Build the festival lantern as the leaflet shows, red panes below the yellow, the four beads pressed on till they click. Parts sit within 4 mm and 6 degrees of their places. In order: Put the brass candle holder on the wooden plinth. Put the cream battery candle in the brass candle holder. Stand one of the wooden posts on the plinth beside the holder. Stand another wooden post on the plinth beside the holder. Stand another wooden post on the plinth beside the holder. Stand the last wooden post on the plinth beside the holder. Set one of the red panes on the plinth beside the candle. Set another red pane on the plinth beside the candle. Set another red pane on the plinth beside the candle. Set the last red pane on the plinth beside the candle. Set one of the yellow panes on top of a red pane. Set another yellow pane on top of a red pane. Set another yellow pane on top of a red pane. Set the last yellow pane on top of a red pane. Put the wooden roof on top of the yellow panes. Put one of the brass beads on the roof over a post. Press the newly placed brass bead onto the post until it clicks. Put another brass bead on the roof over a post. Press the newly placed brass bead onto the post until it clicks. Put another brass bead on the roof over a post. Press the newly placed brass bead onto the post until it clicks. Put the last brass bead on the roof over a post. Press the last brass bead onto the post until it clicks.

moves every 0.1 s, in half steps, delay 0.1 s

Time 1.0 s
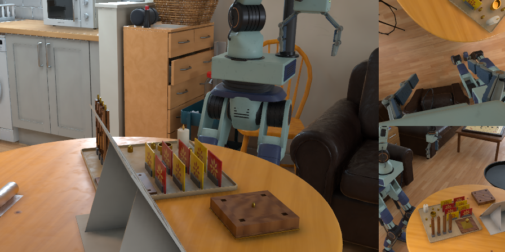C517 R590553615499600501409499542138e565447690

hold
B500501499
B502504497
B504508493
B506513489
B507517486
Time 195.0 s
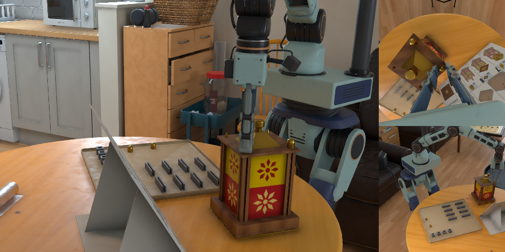C517 R533580492500600501480501402025e562486571

hold
hold
hold
hold
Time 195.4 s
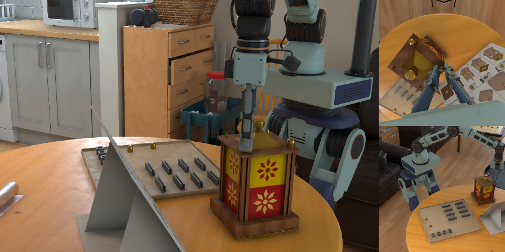C517 R533580492500600501480501402016e562486571

R500494500
R500490500
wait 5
R500502500
R500506500500500500512
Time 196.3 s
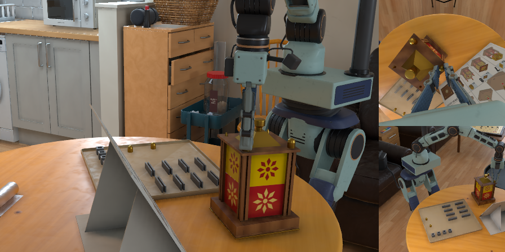C517 R533579492500600501480501402016e562486571

hold
hold
hold
hold
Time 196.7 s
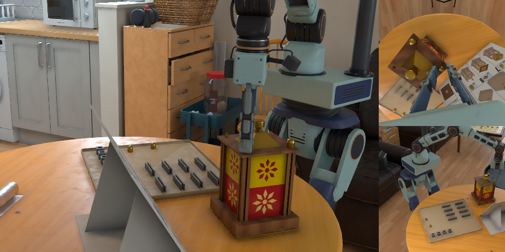C517 R533580492500600501480501402028e562486571

hold
R500482500
R499464502
R496456512
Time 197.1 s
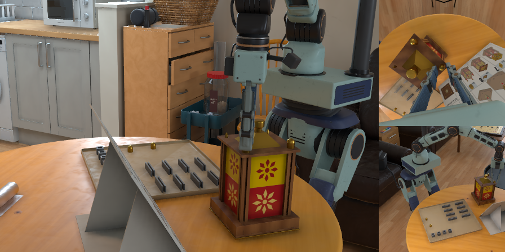C517 R532576492500600501480501402028e562485572

R491462527500504500500
R478470552500508500500
R467480578500508500504
R461492595501510498500e500442556
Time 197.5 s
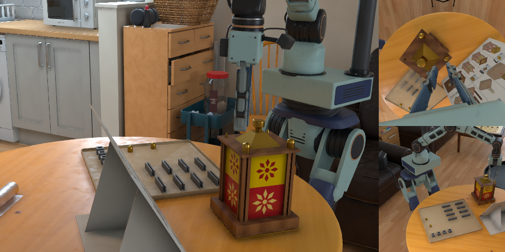C517 R528570503499600500475500403028e562475580

R458504600503510499500e500450554
R458512600502510501500
R457516602502510501500
R457518602501510498500
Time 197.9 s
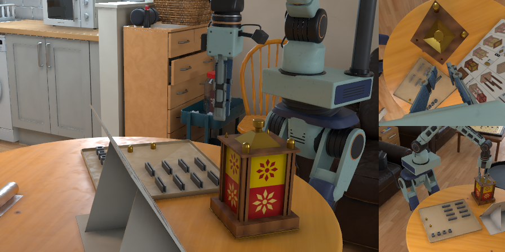C517 R519572524499600500468500405032e561465592

R458522600501510498500
R459526598502512501500
R460526596502512501500
R460528596500510500500
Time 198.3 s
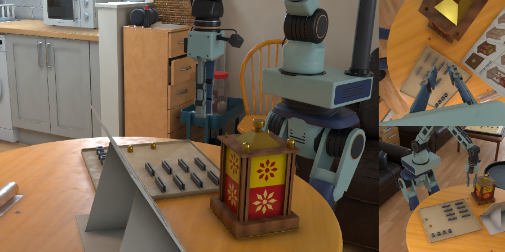C517 R511577546500600500460500408032e559460602

R459530598500510500500
R459530598502510501500
R459530594502510501500
R461534595501510498500
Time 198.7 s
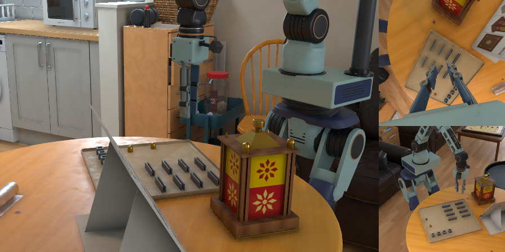C517 R502583567500600500454500411032e555459609

R460536596501510498500e477506522
R460538596502510501500e477508519
R462538593502510501500e471508521
R460538592500510500500
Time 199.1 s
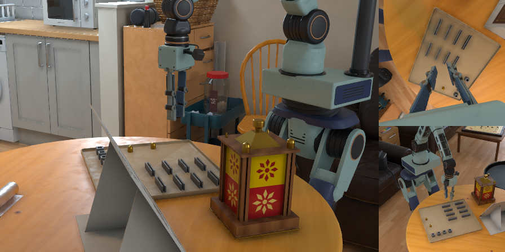C517 R494592587500600501447501415032e549460615

R462542593500510500500
R462544593502512501500
R461546590502512501500
R462550588499510502500
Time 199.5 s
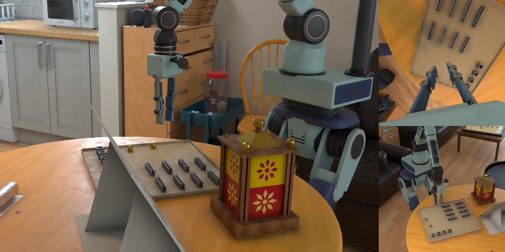C517 R485601607501600501440501420032e540465621

R465554586499510502500
R469558574502510501500
R475560557502508501500
R485548533
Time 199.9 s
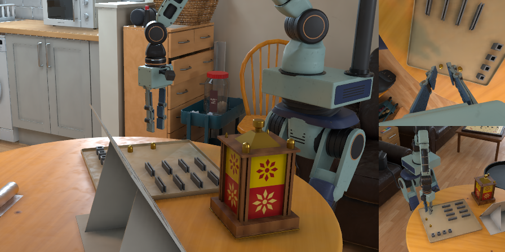C517 R478614623501600500435501424032e529473628

R495534515499502502500
R499516502
hold
hold
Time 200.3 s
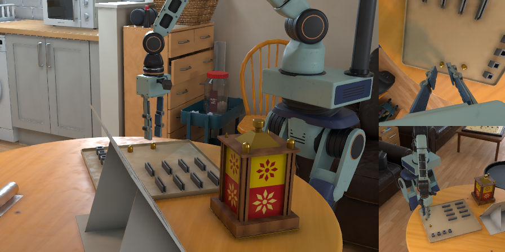C517 R478618625500600500434500425032e526476629

hold
R500514500e493510487
R499530502e486520488
R498536499e482524495
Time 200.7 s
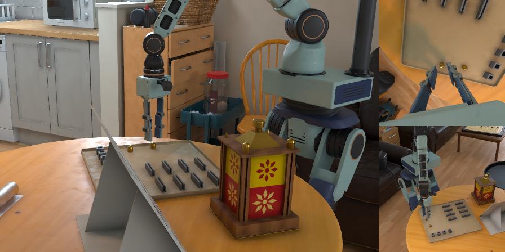C517 R478621625501600500434500425032e525478627

R498530499e485520499
R500516500e492512498
Re498504499
hold
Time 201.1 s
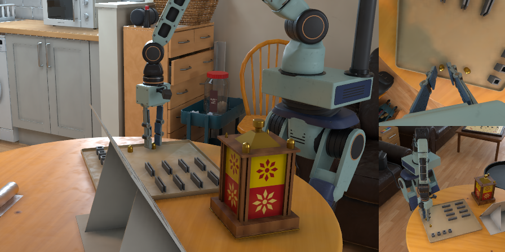C517 R477625625500600500434500425032e523481627

R500500500500500500468
hold
hold
hold
